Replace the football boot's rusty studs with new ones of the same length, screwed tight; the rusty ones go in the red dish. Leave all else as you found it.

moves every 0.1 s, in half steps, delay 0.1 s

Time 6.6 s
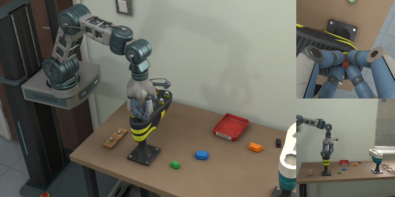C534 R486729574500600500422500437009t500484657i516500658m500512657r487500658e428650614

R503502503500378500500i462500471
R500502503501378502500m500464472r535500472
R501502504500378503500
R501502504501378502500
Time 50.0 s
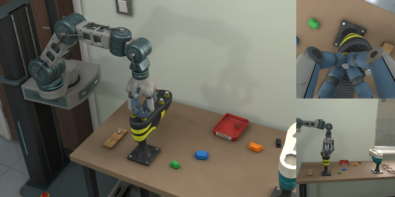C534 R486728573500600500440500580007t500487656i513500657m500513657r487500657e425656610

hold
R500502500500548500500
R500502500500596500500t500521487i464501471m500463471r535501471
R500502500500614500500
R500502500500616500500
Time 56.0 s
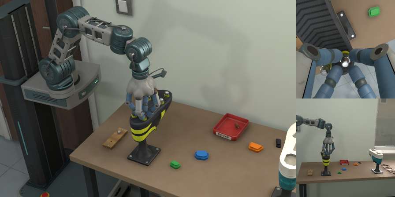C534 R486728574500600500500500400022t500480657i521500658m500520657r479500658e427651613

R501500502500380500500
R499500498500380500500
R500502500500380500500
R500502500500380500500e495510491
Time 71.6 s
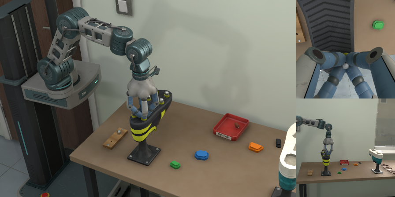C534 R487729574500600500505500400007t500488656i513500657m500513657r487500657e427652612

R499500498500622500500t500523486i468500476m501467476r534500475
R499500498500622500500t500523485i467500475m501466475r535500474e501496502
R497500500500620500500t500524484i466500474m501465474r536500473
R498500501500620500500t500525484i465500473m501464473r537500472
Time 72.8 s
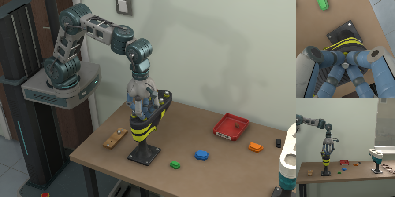C534 R486729574500600500404500527013t500484657i516500657m500516657r484500657e429649615

Rt500497501i504500501r497500500
Rr499500500
hold
hold
R500500500500450500500
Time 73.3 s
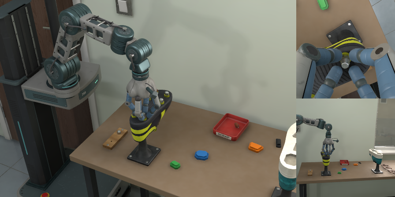C534 R486729574500600500404500527023t500479657i521500657m500521657r479500657e429649615

R500500500500400500500
R500500500500380500500
R500500500500380500500
R500500500500380500500e491508489
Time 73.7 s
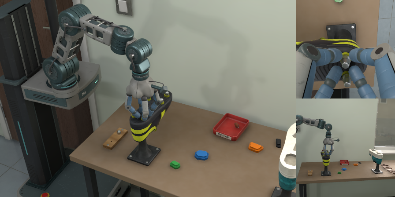C534 R486729574500600500409500459023t500479657i521500657m500521657r479500657e428650614

R500500500500380500500
R499500498500378500500
R500500500500378500500
R501500502501380502500
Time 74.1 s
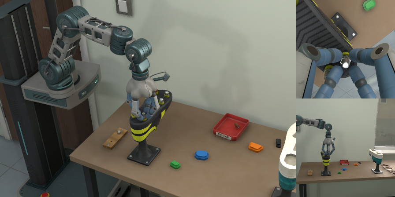C534 R486729574500600499475499403023t500479657i521500657m500521657r479500657e427651613

R500500500501380502500
R500500500500380500500
R500500500500380500500e492510494
R500498500500380500500
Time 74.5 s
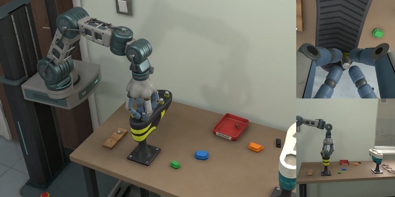C534 R487729574500600500551500414023t500479657i521500657m500521657r479500657e427652612

R500500500500378500500
R500500500500378500500
R500500500500380500500
R499500498500380500500
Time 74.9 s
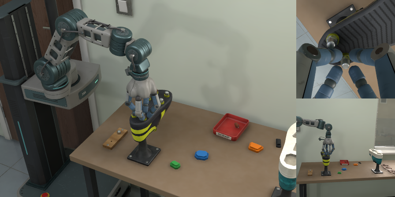C534 R487729574500600500599500486023t500479657i521500657m500521657r479500657e425653611

R500500500500380500500
R501500502500380500500e499510496
R501500502500380500500
R500500500498380501500
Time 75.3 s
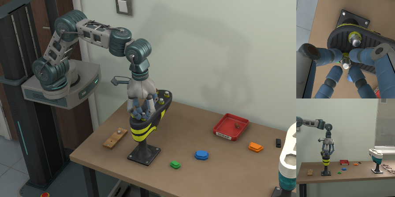C534 R487729574500600500573499568023t500479657i521500657m500521657r479500657e425654611

R500500500498380501500t500505500i495500500m500495500r504500500
R500502500500378500500
R499502498500386500500t500505500i495500500r504500500
R500500500500430500500t500505500i495500500m500495500r504500500e493510498
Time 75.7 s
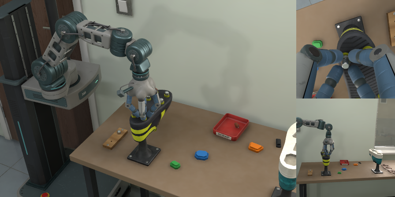C534 R486729574500600500481500598015t500483657i517500657m500517657r482500657e425655610

R501500502500482500500t500505500i495500500m500500501r505500500
R500500500500546500500t500500499i495500500
R500502500500594500500t500506497i493500497m500492496r507500497
R500502500500616500500t500515491i478500486m500476486r522500487
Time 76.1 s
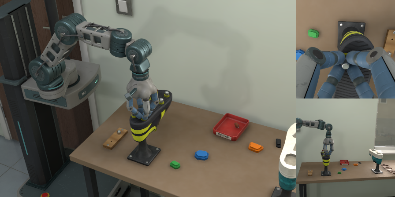C534 R487729574500600500485500599013t500485658i515500659m500517658r484500658e425656610

R500502500500622500500t500524485i465500474m500464474r534500475
R500502500500622500500t500526483i463500470m500462471r537500471
R500500500500622500500
R500500500500622500500t500524484m500464472
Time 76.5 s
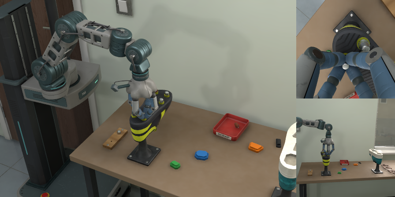C534 R486729574500600500568500574007t500488656i512500657m500513657r487500657e425654611

R500500500500620500500e500500500
R500500500500620500500
R500500500500620500500
R502500499500622500500
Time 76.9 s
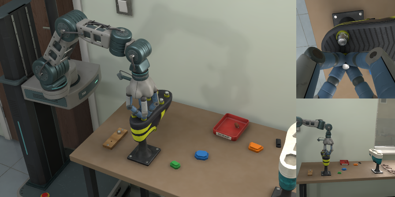C534 R486729574500600500600500505007t500488656i512500657m500513657r487500657e425654611

R500500500500622500500
R500500500500622500500
R499500498500612500500e502500499
R499500498500570500500
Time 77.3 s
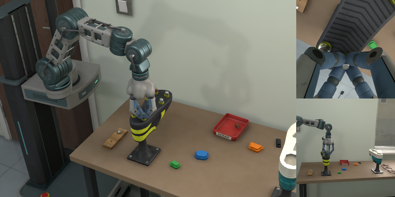C534 R487729574500600500557500418007t500488656i512500657m500513657r487500657e426652612

R499500498500526500500
hold
hold
R499500498500522500500
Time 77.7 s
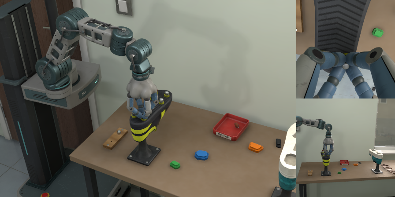C534 R487729574500600499539500408007t500488656i512500657m500513657r487500657e426652612

R499500498500544500500
R499500498500552500500
R499500498500554500500
R499500498500554500500
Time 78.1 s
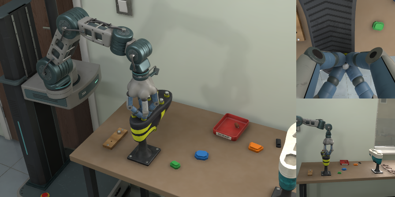C534 R487729574500600499514499401007t500488656i512500657m500513657r487500657e427652612

R499500498502554499500
R499500498502554499500
R499500498500554500500
R499500498500554500500
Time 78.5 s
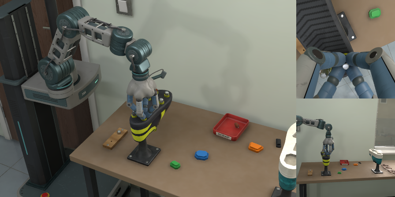C534 R487729574500600500470500405007t500488656i512500657m500513657r487500657e427651613

R499500498500554500500
R499500498500554500500
R497500500500554500500
R497500500500552500500t500523485r536500471
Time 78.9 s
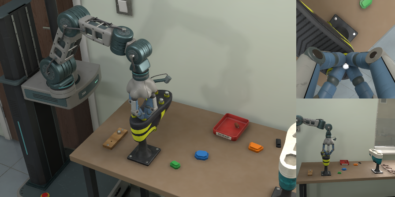C534 R487729574500600500435500424007t500488656i512500657m500513657r487500657e428650613

R497500500500552500500e500502497
R497500500500554500500
R497500500500554500500
R498500501501554502500
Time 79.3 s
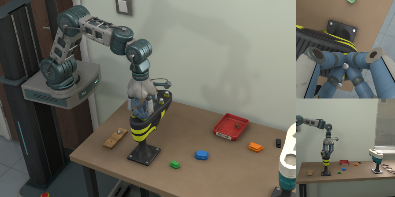C534 R487729574500600500413500451007t500488656i512500657m500513656r487500656e428650614

R498500501501554502500
R498500501500554500500
R498500501500550500500
R498500501500530500500
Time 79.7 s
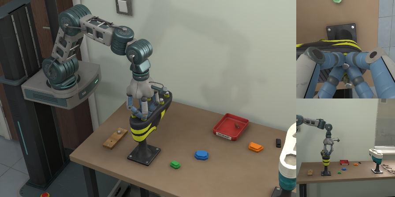C534 R487729574500600500400500494007t500488656i512500657m500513657r487500656e429650614

R498500501500510500500
R498500501500502500500
hold
Rt500518490i471500479m500472481r529500480
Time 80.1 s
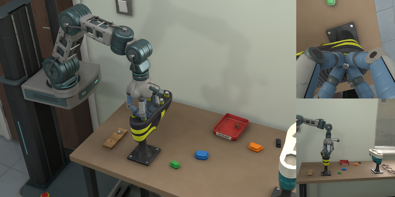C534 R487729574500600500400500503008t500487657i513500657m500514657r486500657e429649614

Rt500506497i489500494m500490495r511500494
Rt500499500i501500500m500501500r499500500
Rt500497500i503500500m500503500r497500500
Rt500495500i505500500m500505500r495500500
Rt500494500i506500500m500506500r494500500
Rt500494500i507500499
Rt500497500i504500500
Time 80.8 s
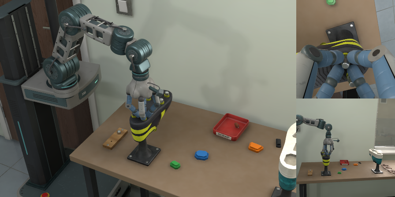C534 R486729574500600500400500503020t500481657i519500657m500519657r481500657e429649614

Ri501500500m500501500
Rt500500501
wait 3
R500500500500450500500
R500500500500400500500
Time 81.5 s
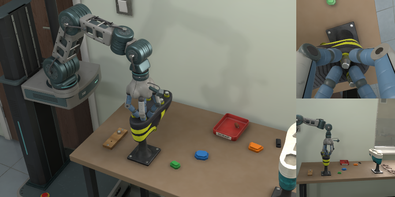C534 R487729574500600500401500489023t500479658i521500657m500521657r479500657e429649614

R500500500500382500500e492508491
R500500500500380500500
R499500498500378500500
R501498502500378500500
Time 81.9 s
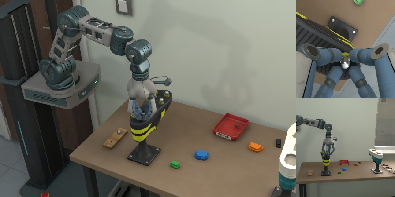C534 R487729574500600500446500416023t500479658i521500657m500521657r479500657e427651613

R500500500500380500500r500500501
R500500500500380500500
R500500500500378500500e493510492
R500500500500378500500t500506500i496500500m500496500r505500500
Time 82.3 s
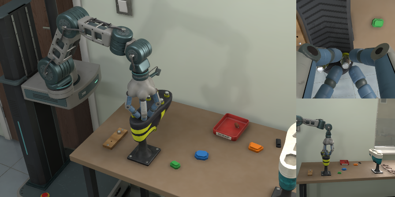C534 R487729574500600500521500402023t500479658i521500657m500521657r479500658e427651613

R499500498500380500500
R500502500500388500500t500506500i496500501r505500500
R501502502500430500500t500506500i496500501m500496501r505500500
R500500500500474500500t500500499i495500500m500496500r505500500
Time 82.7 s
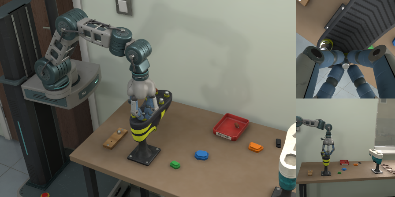C534 R486729574501600500588499452014t500485658i517500658m500517657r484500658e426653611

Ri499500499m500495500r501500499
Rt500508496i491500495m500492496r509500495
Rt500518491i476500485m500478486r524500485
Rt500526485i464500474m500466474r536500474
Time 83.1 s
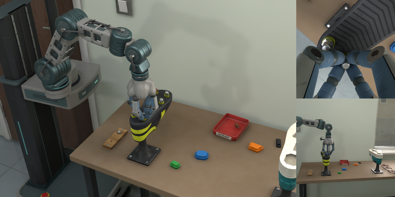C534 R486729574500600500589500454009t500487657i515500657m500514657r486500657e426653611

R500500500500506500500t500527482i462500471m500463471r538500471
R500500500500534500500t500526483i463500472
R500500500500564500500r536500472
R500500500500580500500
